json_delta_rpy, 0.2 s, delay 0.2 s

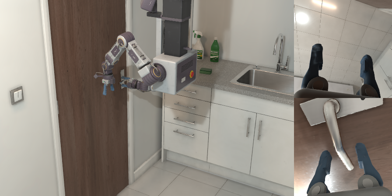R 538 -213 1021, 100 0 0, 0 0 -100, 46. L 403 156 1103, 0 0 -100, 0 -100 0, 72. Base. Camera -1164 2250 2184, 48 -78 -40, -85 -52 0

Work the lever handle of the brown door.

{"right": {"position": {"x": 1.9, "y": 1.1, "z": 0.0}, "grip": 0.11}}
